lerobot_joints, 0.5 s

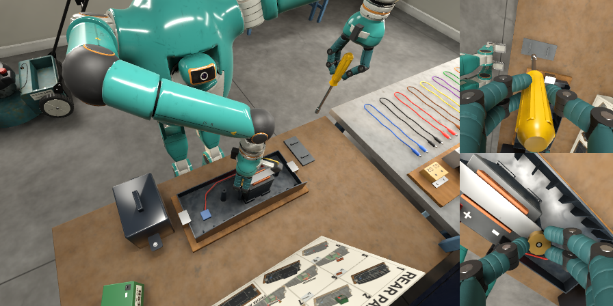R joints 115 33 -103 84 113 -69 112, 477 -14 152, 2 -2 -100, 70 -71 3, 14, tips 0 -15 145, 12 16 146, -12 16 146. L joints 109 87 -72 103 -64 106 54, 391 317 365, 0 0 -100, 99 16 0, 14, tips 0 16 145, 12 -13 145, -12 -17 146. Torso joints 485. Base. Camera 706 -221 742, -47 30 -83, 47 88 6
{"right_j1.pos": 114.8, "right_j2.pos": 32.9, "right_j3.pos": -103.3, "right_j4.pos": 83.9, "right_j5.pos": 113.2, "right_j6.pos": -68.9, "right_j7.pos": 111.5, "right_grip.pos": 11, "right_thumb_x.pos": 0.0, "right_thumb_y.pos": -15.4, "right_thumb_z.pos": 144.8, "right_index_x.pos": 11.5, "right_index_y.pos": 15.8, "right_index_z.pos": 146.4, "right_middle_x.pos": -11.5, "right_middle_y.pos": 15.9, "right_middle_z.pos": 146.1, "left_j1.pos": 109.4, "left_j2.pos": 86.7, "left_j3.pos": -71.9, "left_j4.pos": 103.2, "left_j5.pos": -64.2, "left_j6.pos": 106.0, "left_j7.pos": 54.2, "left_grip.pos": 11, "left_thumb_x.pos": 0.0, "left_thumb_y.pos": 16.1, "left_thumb_z.pos": 145.1, "left_index_x.pos": 11.5, "left_index_y.pos": -12.6, "left_index_z.pos": 145.1, "left_middle_x.pos": -11.5, "left_middle_y.pos": -16.5, "left_middle_z.pos": 145.7, "t1.pos": 485.0, "forward.pos": 0.0, "left.pos": 0.0, "turn_left.pos": 0.0}

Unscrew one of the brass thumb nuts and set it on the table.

{"right_j1.pos": 109.6, "right_j2.pos": 35.1, "right_j3.pos": -96.3, "right_j4.pos": 85.3, "right_j5.pos": 107.7, "right_j6.pos": -71.9, "right_j7.pos": 46.7, "right_grip.pos": 0, "right_thumb_x.pos": 0.0, "right_thumb_y.pos": -3.3, "right_thumb_z.pos": 139.8, "right_index_x.pos": 11.5, "right_index_y.pos": 4.9, "right_index_z.pos": 142.4, "right_middle_x.pos": -11.5, "right_middle_y.pos": 7.0, "right_middle_z.pos": 143.1, "left_j1.pos": 109.1, "left_j2.pos": 86.6, "left_j3.pos": -72.1, "left_j4.pos": 103.1, "left_j5.pos": -64.2, "left_j6.pos": 105.9, "left_j7.pos": 54.0, "left_grip.pos": 0, "left_thumb_x.pos": 0.0, "left_thumb_y.pos": -1.9, "left_thumb_z.pos": 137.1, "left_index_x.pos": 11.5, "left_index_y.pos": -2.5, "left_index_z.pos": 141.1, "left_middle_x.pos": -11.5, "left_middle_y.pos": 1.5, "left_middle_z.pos": 137.7, "t1.pos": 485.7, "forward.pos": 0.0, "left.pos": 0.0, "turn_left.pos": 0.0}
